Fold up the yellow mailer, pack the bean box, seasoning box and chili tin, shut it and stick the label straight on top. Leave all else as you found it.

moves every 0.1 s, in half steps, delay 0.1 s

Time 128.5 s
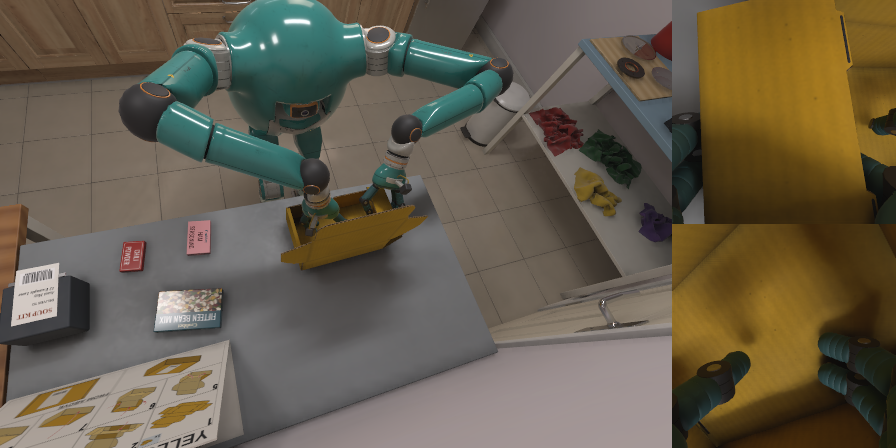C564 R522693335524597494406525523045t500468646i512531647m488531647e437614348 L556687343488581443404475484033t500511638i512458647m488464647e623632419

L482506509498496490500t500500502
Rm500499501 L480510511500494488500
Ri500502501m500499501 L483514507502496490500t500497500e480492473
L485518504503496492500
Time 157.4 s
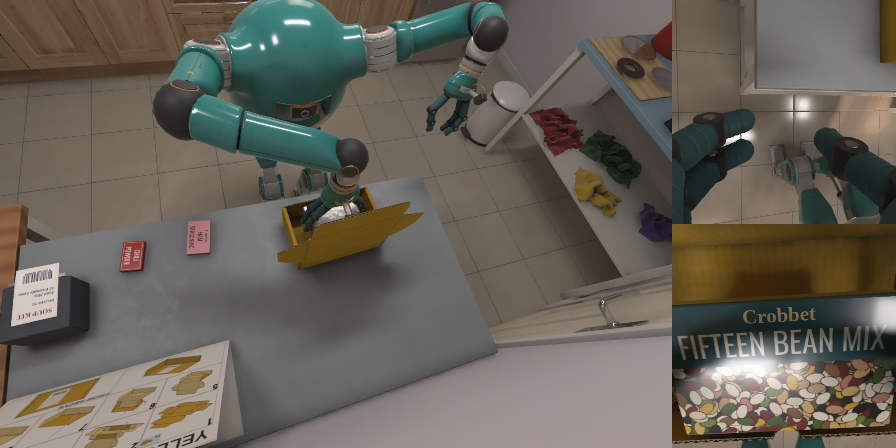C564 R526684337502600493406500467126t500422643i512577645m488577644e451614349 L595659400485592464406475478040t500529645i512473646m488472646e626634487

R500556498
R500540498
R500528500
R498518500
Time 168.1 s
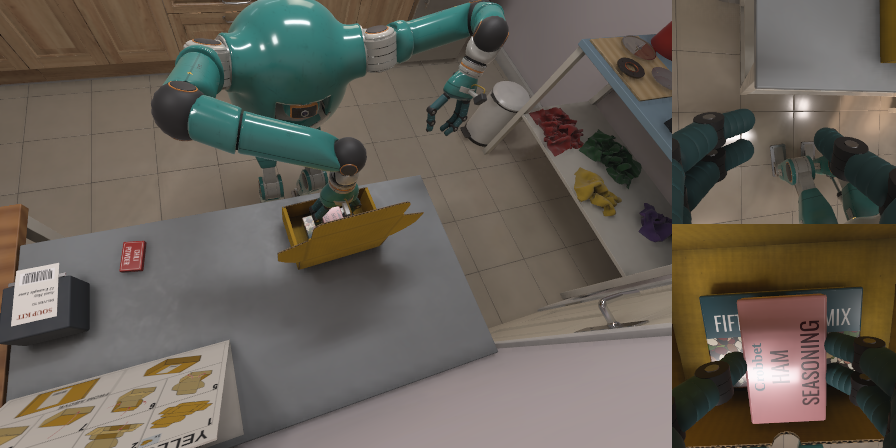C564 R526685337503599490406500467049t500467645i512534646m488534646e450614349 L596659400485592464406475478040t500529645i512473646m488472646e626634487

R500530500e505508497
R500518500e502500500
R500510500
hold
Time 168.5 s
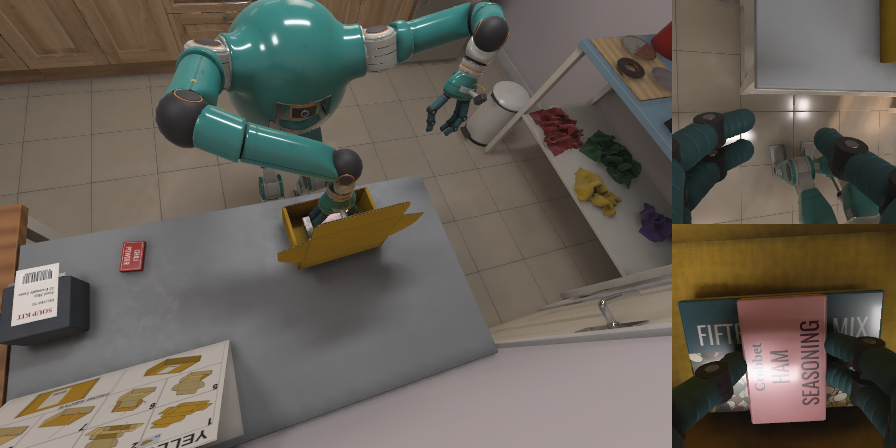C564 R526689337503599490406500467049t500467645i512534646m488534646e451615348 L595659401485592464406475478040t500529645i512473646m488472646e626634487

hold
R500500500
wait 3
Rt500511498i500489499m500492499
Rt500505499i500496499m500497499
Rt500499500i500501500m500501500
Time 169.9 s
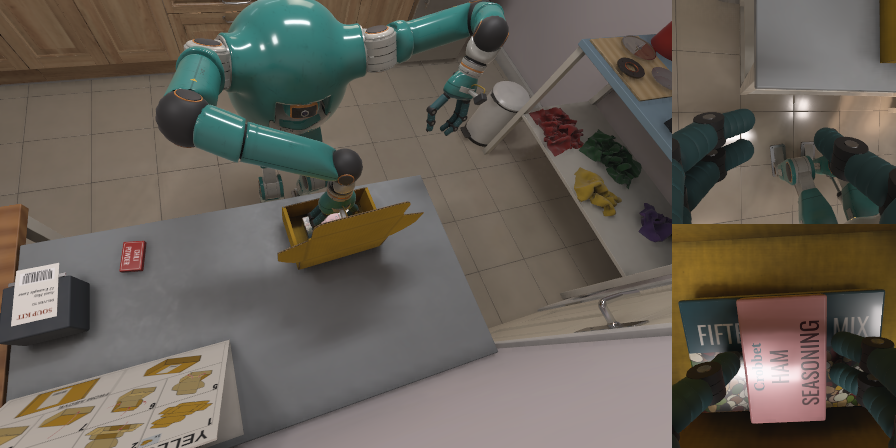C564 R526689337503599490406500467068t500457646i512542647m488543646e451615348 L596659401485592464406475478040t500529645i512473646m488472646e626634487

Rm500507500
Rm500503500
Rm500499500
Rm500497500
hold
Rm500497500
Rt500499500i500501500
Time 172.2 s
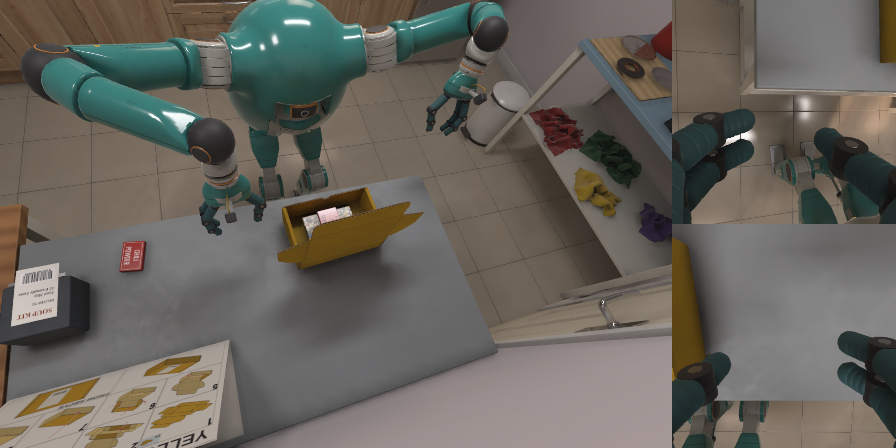C564 R462666323505599485405501470072t500455646i512544647m488545646e393615366 L596659401484592464406475478040t500529645i512473646m488472646e626634487

R388508481502510502500
R388510481504510503500
R386508480504510503500
R386510480504510503500
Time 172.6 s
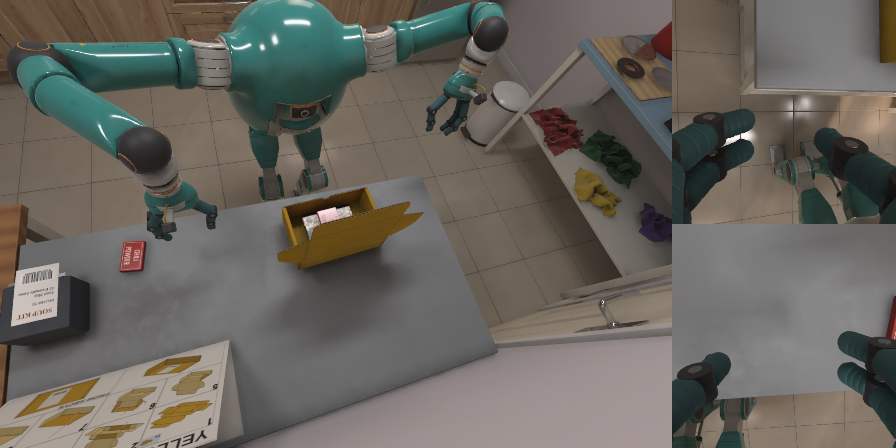C564 R437668318503599487403500477072t500455646i512544647m488545646e380623376 L596659400484592464406475478040t500529645i512473646m488472646e626634487

R388508481504510503500
R388510481502512502500
R399518484502510502500
R415526487502508500500
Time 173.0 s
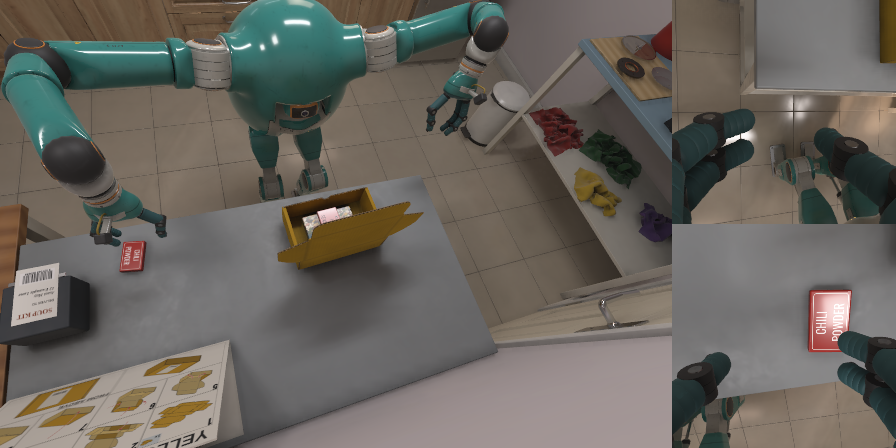C564 R411672313502599489401500486072t500455646i512544647m488545646e374628383 L595659401485592464406475478040t500529645i512473646m488472646e626634487

R443538491502506500500
R470548495
R488542498
R496530499
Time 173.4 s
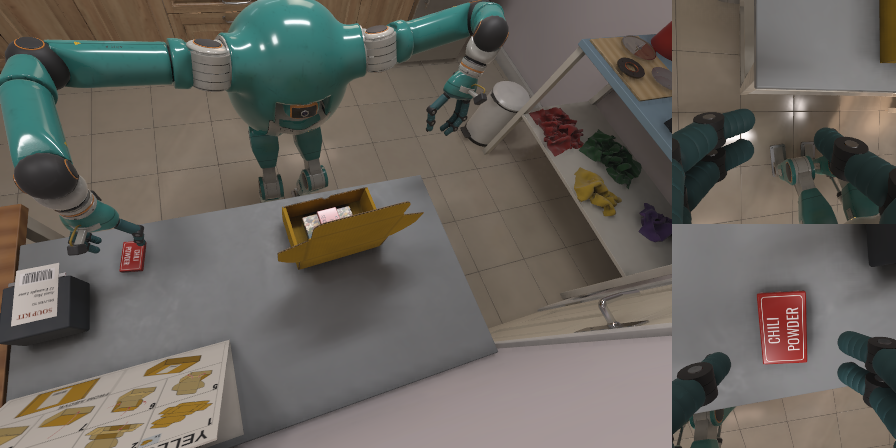C564 R404681312501599490401500488072t500455646i512544647m488545646e372630386 L596659400485592464406475478040t500529645i512473646m488472646e626634487

R500516500
hold
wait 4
R500498500
hold
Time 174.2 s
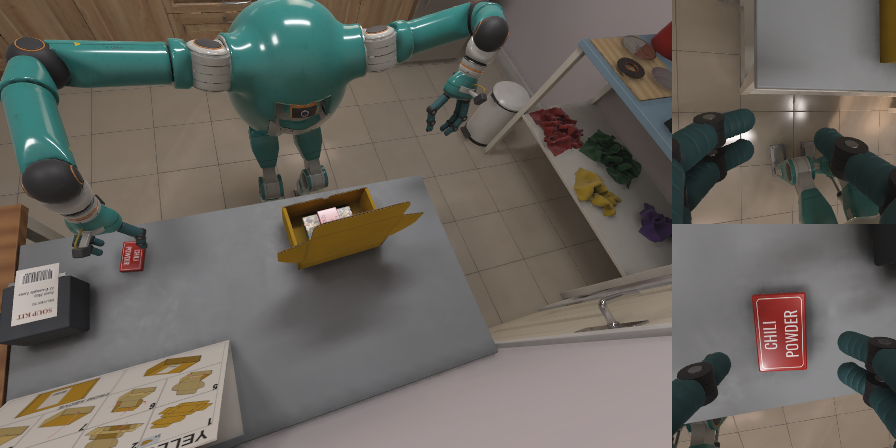C564 R404682312501599490401500488072t500455646i512544647m488545646e372630386 L596659400485592464406475478040t500529645i512473646m488472646e626634487

hold
R500510498
R503522496
R503538494500498500500
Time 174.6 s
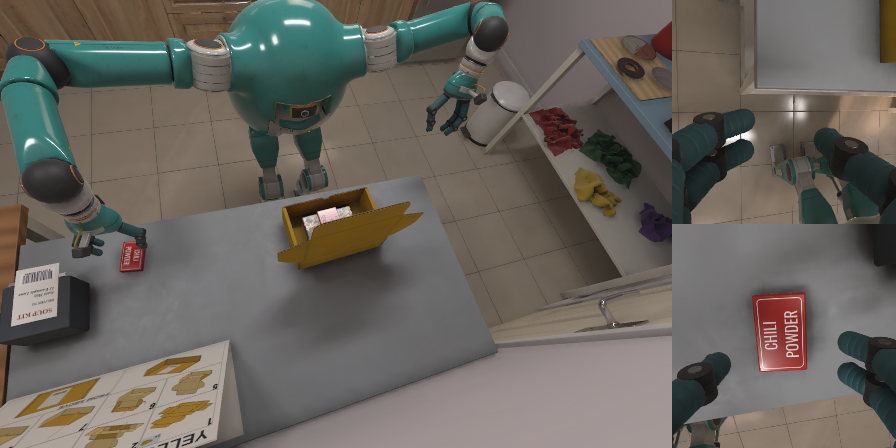C564 R405684312501599490401500488072t500455646i512544647m488545646e372630386 L596659401485592464406475478040t500529645i512473646m488472646e626634487

R503548494
R503544494
R501536496
R500524498
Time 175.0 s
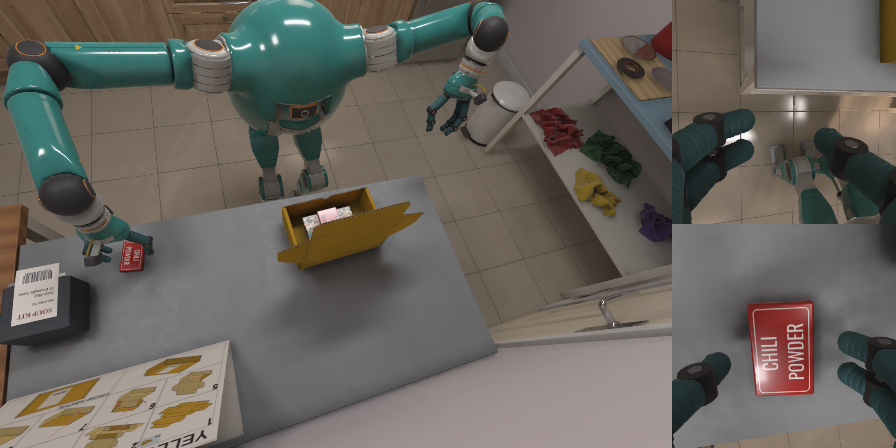C564 R405694311501599490401500487072t500455646i512544647m488545646e372631385 L596659400485592464406475478040t500529645i512473646m488472646e626634487

R500514498
R500506500
R500502500
hold
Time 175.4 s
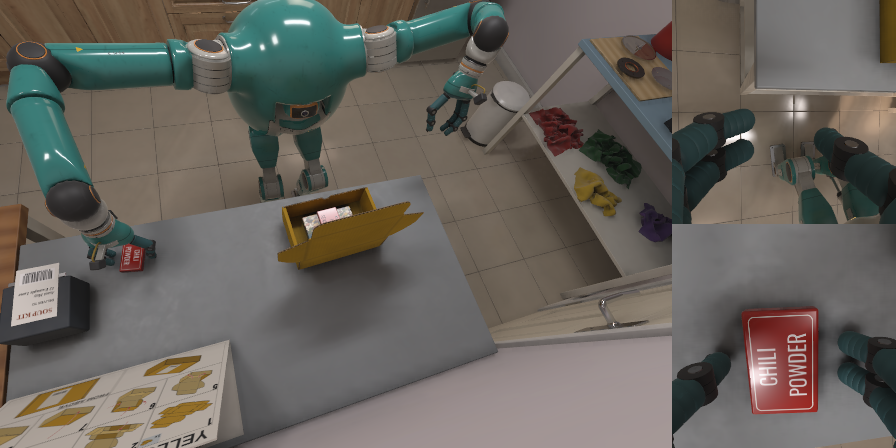C564 R405695310501599490401500487072t500455646i512544647m488545646e372631384 L596659400485592464406475478040t500529645i512473646m488472646e626634487

hold
Rt500508500i500492500m500491500
Rt500512500i500488500m500488500
Rt500512500i500488500m500488500
Rt500512500i500488500m500488500
Rt500501500i500499500m500499500
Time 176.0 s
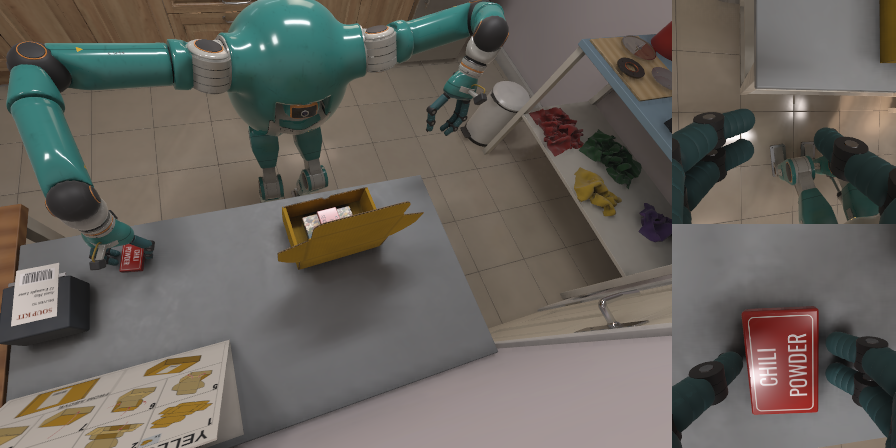C564 R405695310501599490401500487046t500468646i512531647m488532646e372631384 L596659400485592464406475478040t500529645i512473646m488472646e626634487

Rt500505499i500496499m500497500
Rt500509497i500493498m500494499
Rt500514496i500489498m500490498
hold
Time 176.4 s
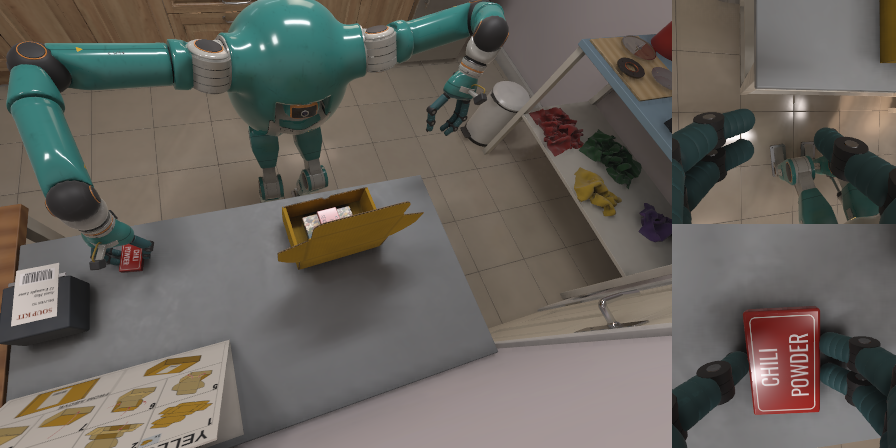C564 R405695310501599490401500487043t500470645i512530646m488531646e372631384 L596659400485592464406475478040t500529645i512473646m488472646e626634487

Rt500513497i500488498m500489498
hold
Rm500490498
Ri500489498
R500492500
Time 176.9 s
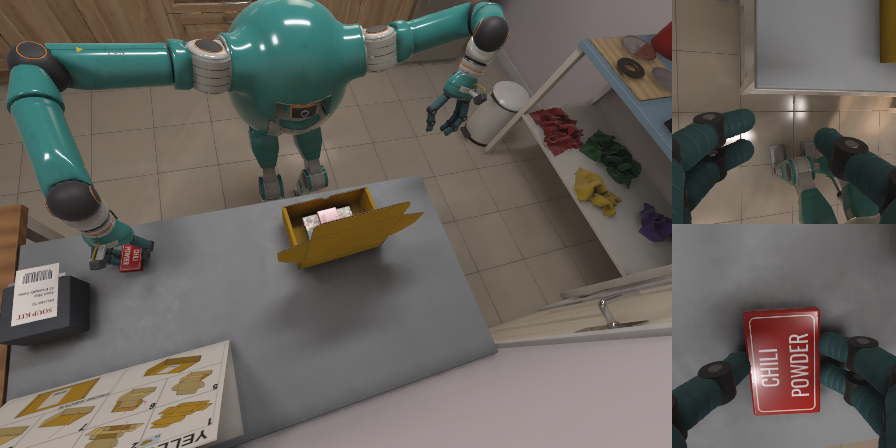C564 R405695310501599490401500487043t500470645i512530647m488530646e372631384 L596659400485592464406475478040t500529645i512473646m488472646e626634487

R500478500
R500454500
R500424500500498500500
R510408502
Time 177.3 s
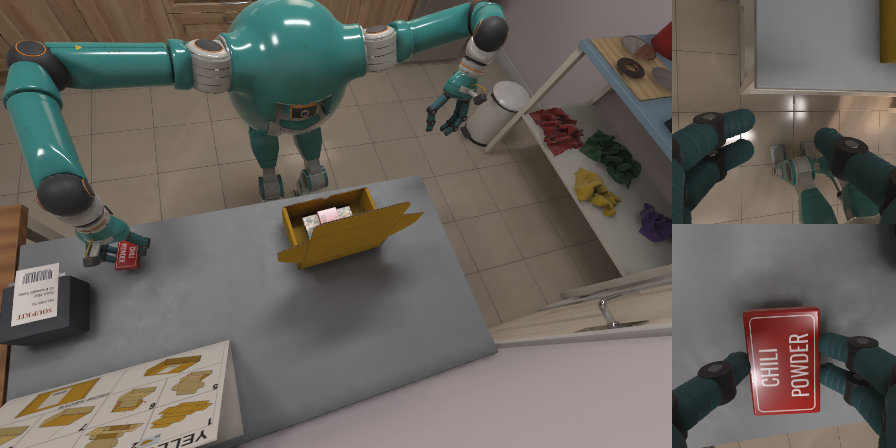C564 R405685310502599489401500486043t500470645i512530647m488530646e372630385 L596659400485592464406475478040t500529645i512473646m488472646e626634487

R528412504502496502500
R555432509502492502500
R583458515500492500500
R602478520500492500500
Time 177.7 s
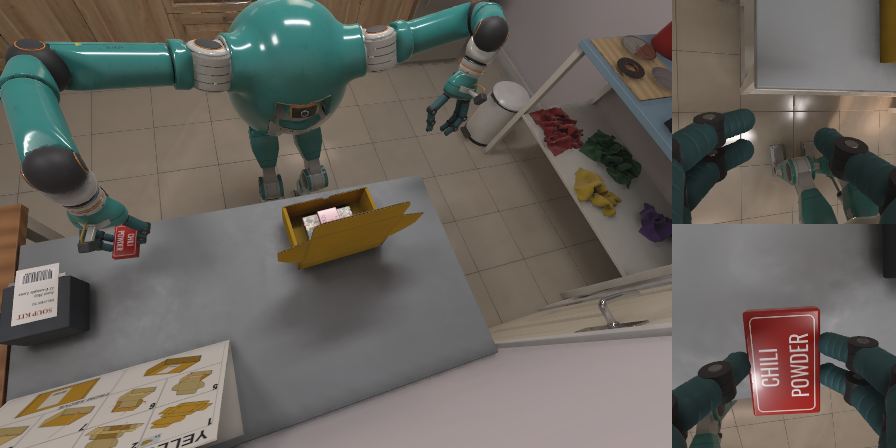C564 R417670313502599489402500482043t500470645i512530647m488530646e376627381 L596659400485592464406475478040t500529645i512473646m488472646e626634487

R610488521500492500500e532476464
R616490522500490498500
R618488522500490498500
R616492522502492500500
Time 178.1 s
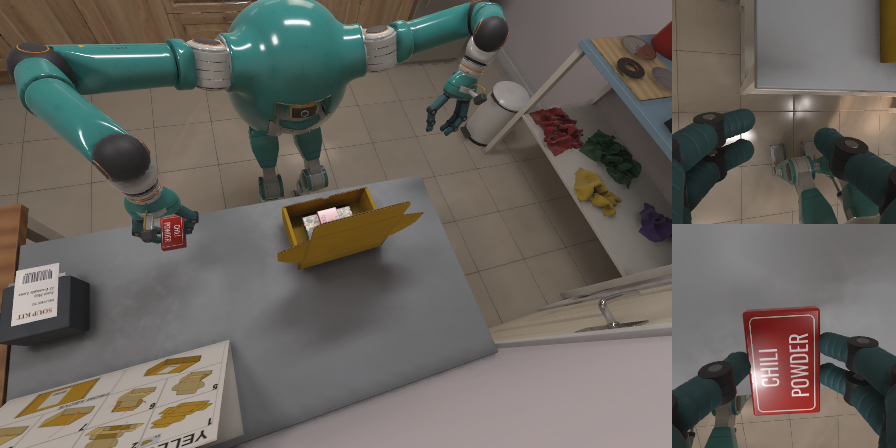C564 R442667318502599489403499475043t500470645i512530647m488530646e384622372 L596659401485592464406475478040t500529645i512473646m488472646e627634486

R616492522500492500500
R616492522500492498500
R616492522500492498500e572470456
R616494524500492498500e579468460
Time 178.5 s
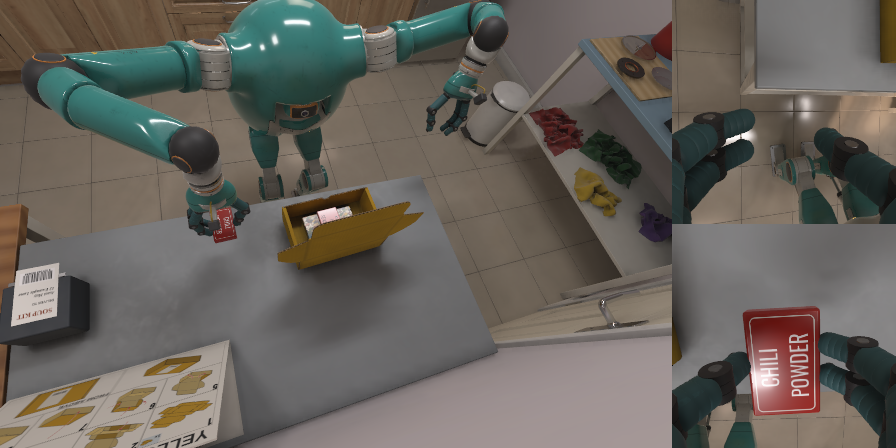C564 R468666324503599490405499469043t500470645i512530647m488530646e399616361 L595659400485592464406476478040t500529645i512473646m488472646e627634486

R615498526e583474462
R615502526e589480463
R615504526e594482468
R613506528e599484475
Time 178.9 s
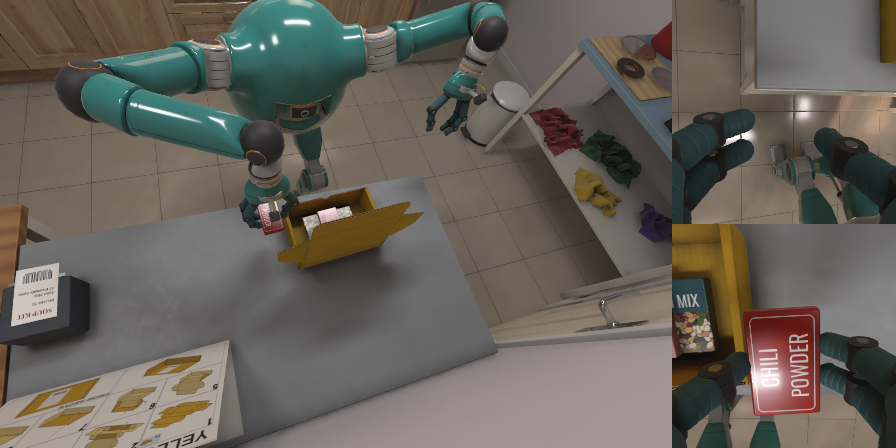C564 R497666331503599490406499467043t500470645i512530647m488530646e419611354 L596659400485592464406476478040t500529645i512473646m488472646e626634487

R615506528e604488480
R611508525e601494485
R602514524e596496493
R582528517
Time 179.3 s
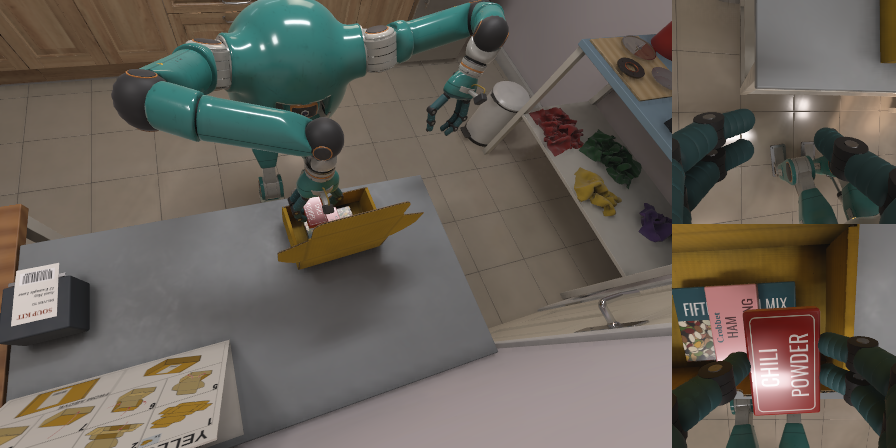C564 R518668336503599490406499467043t500470645i512530647m488530646e441609351 L596659400485592464406475478040t500529645i512473646m488472646e627634486

R555544509
R528558500
R509560497
R503552496
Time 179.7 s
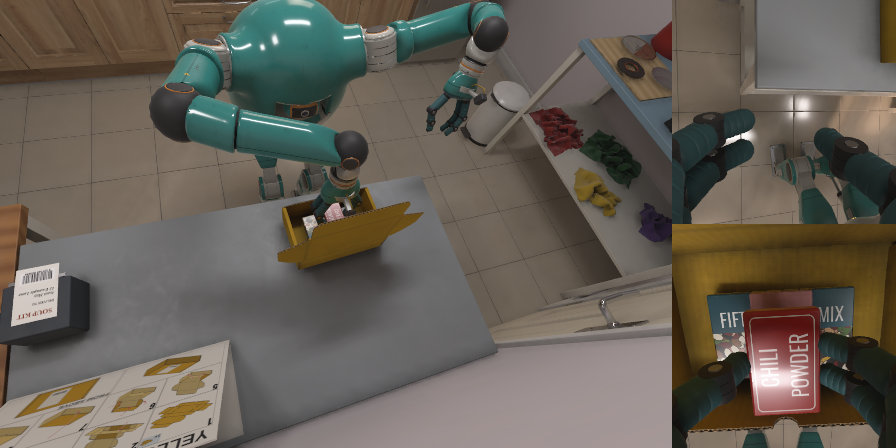C564 R526680337503599490405500467043t500470645i512530647m488530646e449614348 L596659400485592464406475478040t500529645i512473646m488472646e626634487

R500538498
R500524500
R500514500
R498508500
